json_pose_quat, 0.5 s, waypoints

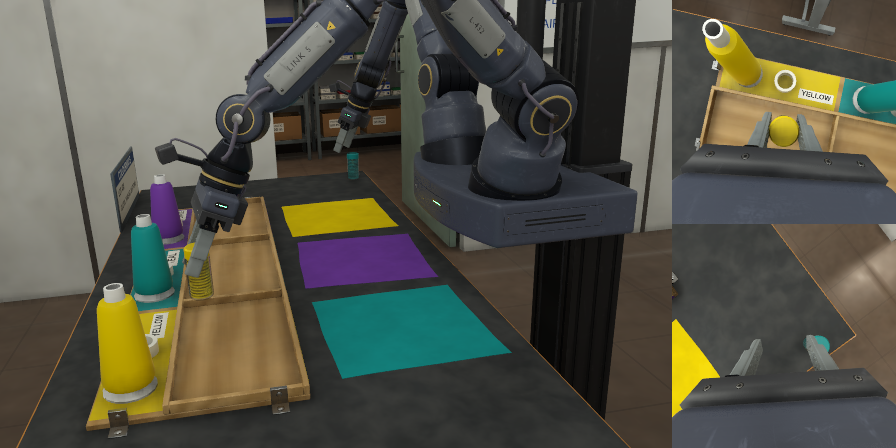R 237 -604 116, 34 -22 -91, -54 -84 1, 64. L 632 286 139, 42 5 -91, 12 -99 0, 35. Base. Camera 559 1155 470, -15 -94 -32, -98 18 -5
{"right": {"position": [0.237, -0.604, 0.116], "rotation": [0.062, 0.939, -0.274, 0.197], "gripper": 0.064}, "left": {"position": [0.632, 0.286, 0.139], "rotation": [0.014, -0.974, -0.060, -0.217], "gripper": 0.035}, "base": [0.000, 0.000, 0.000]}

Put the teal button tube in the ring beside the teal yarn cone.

{"right": {"position": [0.181, -0.637, 0.116], "rotation": [0.069, 0.926, -0.315, 0.197]}, "left": {"position": [0.632, 0.285, 0.140], "gripper": 0.030}}
